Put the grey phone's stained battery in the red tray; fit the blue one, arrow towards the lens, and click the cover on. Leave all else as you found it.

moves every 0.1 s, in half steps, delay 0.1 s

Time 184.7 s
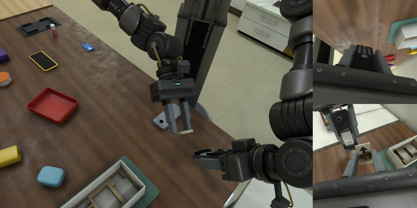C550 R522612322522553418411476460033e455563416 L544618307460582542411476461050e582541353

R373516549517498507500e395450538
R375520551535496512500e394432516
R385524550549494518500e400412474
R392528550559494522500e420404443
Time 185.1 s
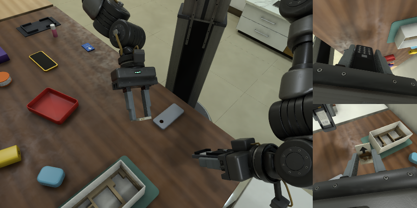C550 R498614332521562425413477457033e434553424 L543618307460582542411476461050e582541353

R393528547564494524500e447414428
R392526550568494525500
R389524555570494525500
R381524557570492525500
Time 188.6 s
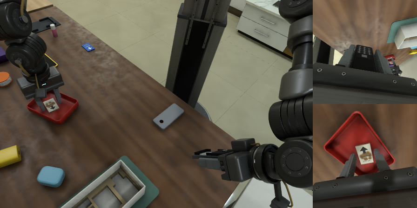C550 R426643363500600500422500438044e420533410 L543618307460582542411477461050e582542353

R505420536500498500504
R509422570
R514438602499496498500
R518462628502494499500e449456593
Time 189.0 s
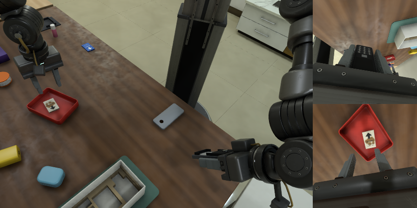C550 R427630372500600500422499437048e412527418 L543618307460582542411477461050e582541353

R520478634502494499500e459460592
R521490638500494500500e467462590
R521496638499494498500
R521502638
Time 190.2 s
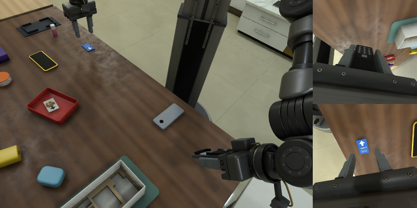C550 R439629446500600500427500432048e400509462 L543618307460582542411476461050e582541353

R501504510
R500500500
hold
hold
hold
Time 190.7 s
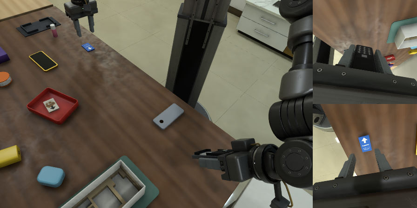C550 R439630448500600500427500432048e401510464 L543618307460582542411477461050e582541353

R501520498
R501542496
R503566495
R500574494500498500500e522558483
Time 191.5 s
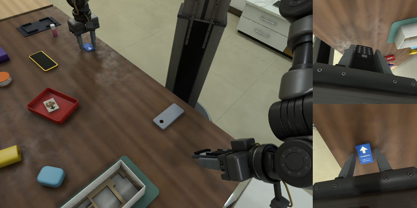C550 R439646447500600500427500432047e405522461 L543618307460582542411477461050e582541353

R500502500501500502460
hold
R500500500500500500500
hold
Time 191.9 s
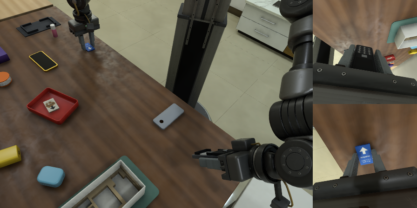C550 R439647447500600500427500432033e406523460 L544618307460582542411476461050e582541353

hold
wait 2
R500486500
R503466497
R515436481
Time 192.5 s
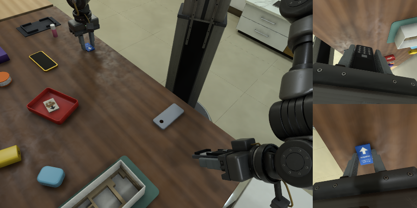C550 R439646447500600500427500432033e406522461 L543618307460582542411477461050e582541353

R534414460
R556414431
R573430411
R584454397
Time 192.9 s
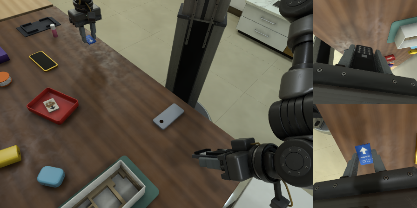C550 R447630438500600500427500432033e402517457 L543618307460582542411476461050e582541353

R586468392e530568399
R589478387
R590484389
R591486387
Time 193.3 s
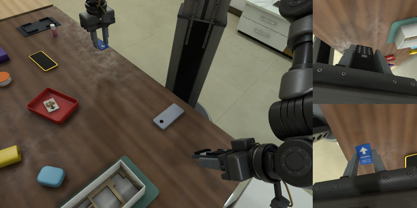C550 R461624420500600499427500432033e407527442 L543618307460582542411477461050e582541353

R591488389e579550348
R591490387494502500500e574520352
R590490385484504496500e566502373
R592490382472506492500e553506419
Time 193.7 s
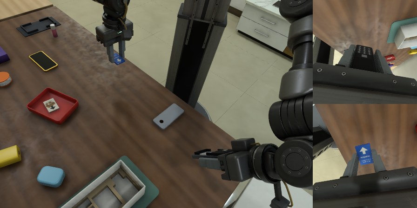C550 R479622397500600498427499432033e421537414 L543618307460582542411477461050e582541353

R594488382460508487500e540518465
R594488382453510483500e527528500
R594486382451510482500
R587486386452508481500e521544535
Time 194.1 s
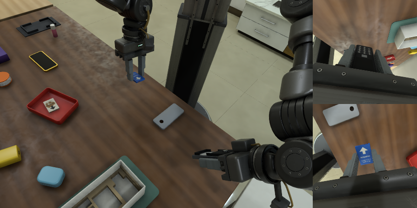C550 R497620373507597475423489437033e430539402 L544618307460582542411476461050e582541353

R580486392455508482500e526542530
R577486395455508482500
R576482393455508482500
R579482388453508483500
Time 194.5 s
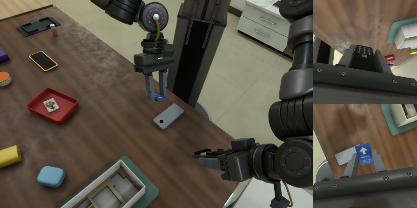C550 R514617352515584448418481446033e437547405 L543618307460582542411477461050e582541353

R584482385452508481500e590524452
R585482386457506482500e599524455
R582484391466504485500e600520459
R570488408478504490500e590514466
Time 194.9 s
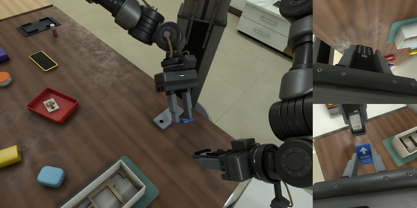C550 R532614326522560423413477457033e458552394 L544618307460582542411477461050e582541353

R551492434488502495500
R528496462
R510498484
hold
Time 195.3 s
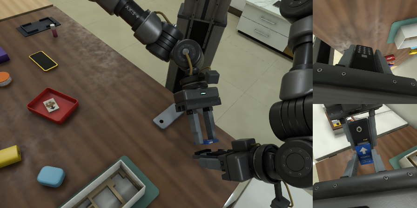C550 R542612315523553418412476460033e467553390 L544618307460582542411476461050e582541353

hold
hold
R498508494500514508500
R498512488503524516500
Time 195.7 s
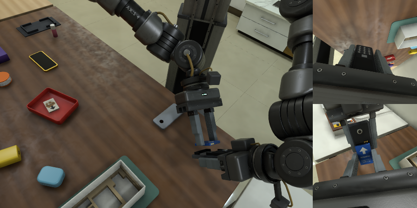C550 R541612314522553418411476460033e468553390 L543618307460582542411477461050e582541353

R505512488502522514500
R505508488502510506500
R502504493
R501498496
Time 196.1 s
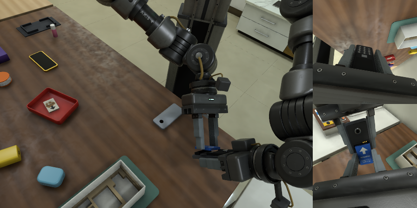C550 R542614312509555417409470470033e476554390 L544618307460582542411476461050e582541353

R499498498493498498500
R501500498486496496500
R504502499
R504502501495496497500
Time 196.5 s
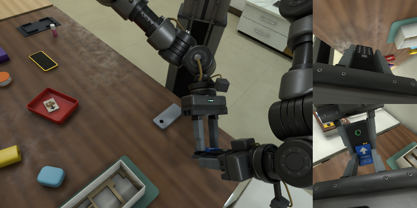C550 R542614311511552415409470470033e476554390 L543618307460582542411477461050e582541353

R504502499505488494500
R501504498509480489500e458486492
R499506490510484491500
R500510485
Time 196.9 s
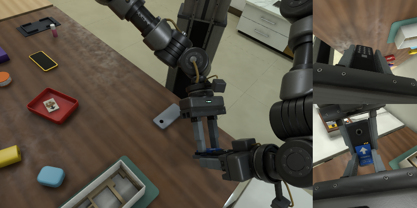C550 R543615311519552417411474464033e473554390 L544618307460582541411476460050e582541353

R503512482
R506510486
R501504496
R495498504
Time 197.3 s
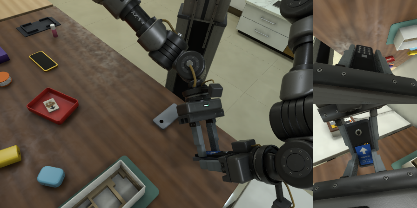C550 R543616309523553418411477460033e472553389 L544618306460583540411477460050e583541353

R493496504500500500500
hold
R500500500
R502500499
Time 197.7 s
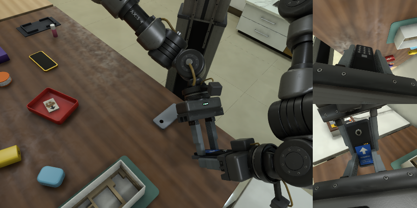C550 R542616310523553419411477460033e471553389 L543618307460582541411477460050e582542353

hold
R500500500500500500511
hold
hold
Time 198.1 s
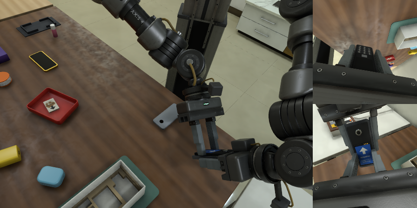C550 R543616310522554419411476460033e471553389 L544618307460582541411476460050e582542353

hold
R500496506
R496488516
R494484542508506493500
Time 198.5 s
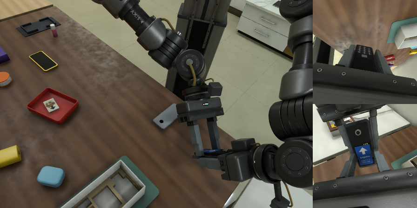C550 R543615310523553419411477460044e471553389 L544618307460582542411477461050e582541353

R495482573526516484500e460508527
R500490590544530474520e467522543
R506504588556540470500
R509520579558544472500
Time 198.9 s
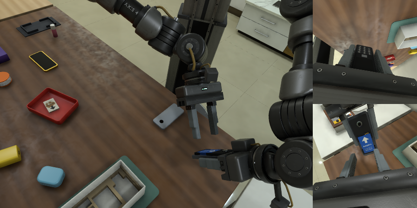C550 R542613322520564426406491467044e464555394 L543618307460582542411477461050e582541353

R507528571555546475500
R495532566552548480500
R484534565551552482500
R467534564552556486500
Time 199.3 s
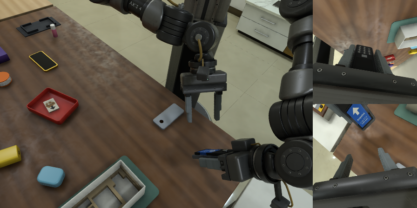C550 R543618338513587452402517504064e477569416 L544618307460582542411476461050e582541353

R455536564556564491500
R443540567558570497500
R435540568556572504500
R436536559545558505500
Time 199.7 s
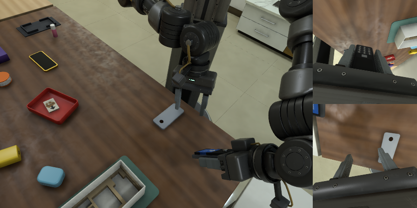C550 R535624349506598479412515545064e492573427 L543618307460582542411476461050e582541353

R448524543526536504500
R468516524511516503500
R484506509
hold
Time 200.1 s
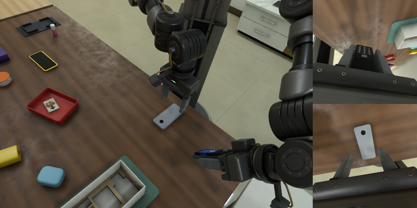C550 R525630359501600500428500570064e496573431 L543618307460582542411477461050e582542353

hold
hold
hold
hold
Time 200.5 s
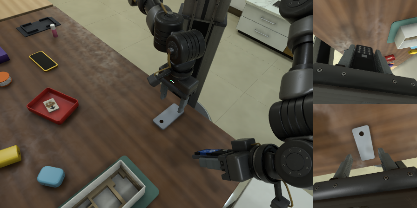C550 R525630359500600500429500570064e496573431 L544618307460582542411476461050e582542353

R500518500
R500540500
R500564500500498500500
R499572498
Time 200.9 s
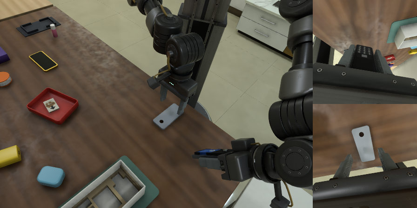C550 R525634359500600500429500570064e495573431 L543618307460582542411476461050e582542353

R498560499
R498538501500500500460
R500518500498500501460
R502508499498500501460
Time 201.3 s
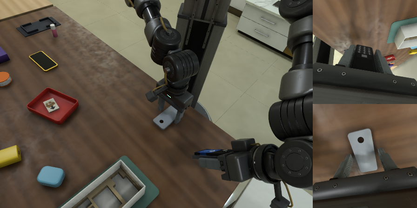C550 R524646359500600500428500569064e494573428 L543618307460582542411477461050e582542353

hold
R500500500500500500460
R500500500500500500490
R500500500500500500490
R500500500500500500490
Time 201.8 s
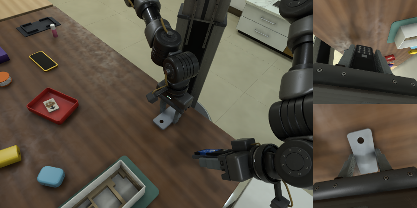C550 R525647359500600500428500569049e494573428 L543618307460582542411476461050e582542353

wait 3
R500486500
R500470500498498499500
R500438494489484497500
R501412483475466495500
R503396463459446496500
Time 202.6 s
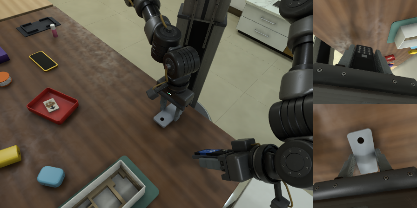C550 R525638358501600495424504564049e492574432 L544618307460582542411477461050e582541353

R506398444446432500500
R510412422439426506500e390486469
R512430409438430510500e370470429
R515448405441436514500
